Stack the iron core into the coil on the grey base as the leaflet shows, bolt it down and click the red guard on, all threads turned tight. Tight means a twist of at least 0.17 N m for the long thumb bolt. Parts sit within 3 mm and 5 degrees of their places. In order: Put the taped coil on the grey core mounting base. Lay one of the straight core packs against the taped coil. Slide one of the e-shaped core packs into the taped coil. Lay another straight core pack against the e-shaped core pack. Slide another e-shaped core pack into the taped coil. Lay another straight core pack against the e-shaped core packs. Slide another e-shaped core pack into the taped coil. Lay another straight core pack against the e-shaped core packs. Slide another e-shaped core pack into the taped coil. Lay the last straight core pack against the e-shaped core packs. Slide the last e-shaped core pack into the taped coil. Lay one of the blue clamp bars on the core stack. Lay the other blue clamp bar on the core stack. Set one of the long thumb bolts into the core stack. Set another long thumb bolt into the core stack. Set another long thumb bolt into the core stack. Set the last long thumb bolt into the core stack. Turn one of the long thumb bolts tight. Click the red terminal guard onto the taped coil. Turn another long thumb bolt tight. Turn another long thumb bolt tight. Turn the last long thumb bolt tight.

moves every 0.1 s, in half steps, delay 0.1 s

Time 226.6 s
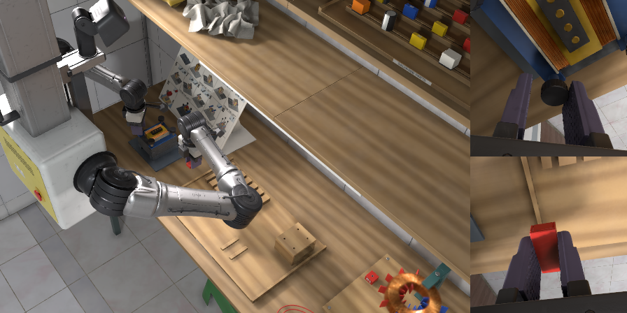C548 R474851555500600500564500423020e513816484 L419862603500600499491499400032e347804638

L532500470e546506499
L567500484
L561500503
L524500525
L469500529
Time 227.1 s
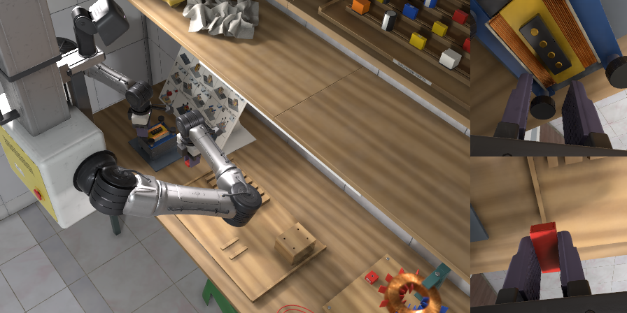C548 R473851555500600500564500423020e512815485 L427862602500600500491500400032e354804638

L433498516
L441500496
L477500476
R502500501 L531500471
L565500483
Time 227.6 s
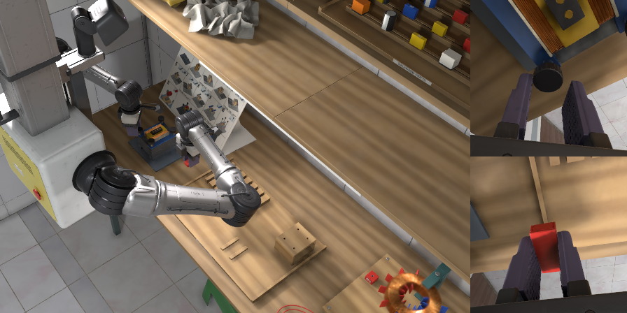C548 R472851556500600501564501423020e513815485 L418862601500600501492501400033e346803638

L557500503
L523500524
L471500529
L435500517
L446500506
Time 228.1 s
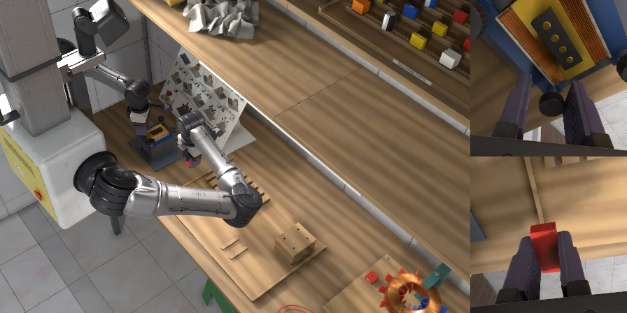C548 R474851555500600500564500423020e513815485 L423862603501600499491499400033e351804638

L481500494
L514500491e525500502
L528500490
L519498497
hold
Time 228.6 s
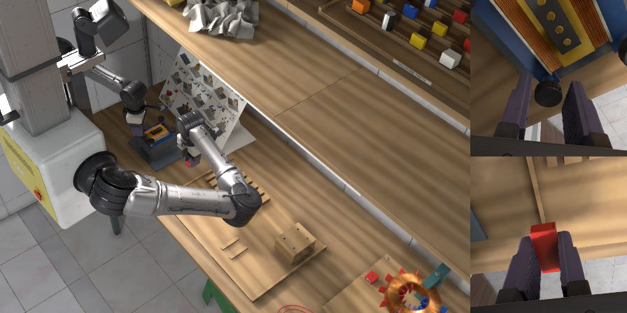C548 R473851556500600500564500423020e513815485 L422862602500600500491500400032e349804638

hold
hold
L501500498500500500468
hold
hold
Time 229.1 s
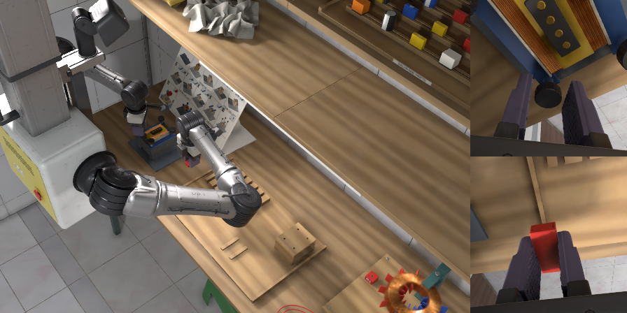C548 R473851556500600500564500423020e513815485 L422861602500600500491500400032e350804638

hold
hold
hold
L500502500500506500500
L500502500500534500500
